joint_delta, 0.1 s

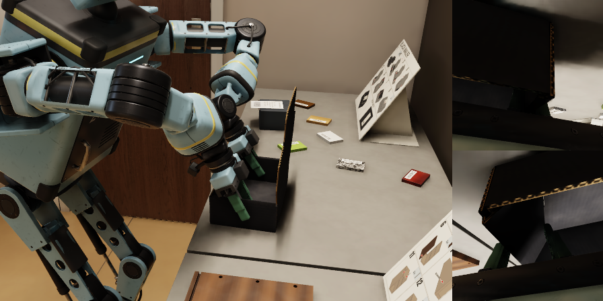R joints 127 20 -125 115 -126 59 -76, 497 -71 49, 47 6 -88, -10 99 1, 52. L joints 117 35 -121 126 -143 76 -67, 471 156 34, 57 6 -82, -10 100 0, 9. Torso joints 418. Base. Camera 762 -1033 669, -28 86 -43, 95 32 1

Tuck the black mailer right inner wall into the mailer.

R467497481520380536578499 L501500501498506498497497 B500500500
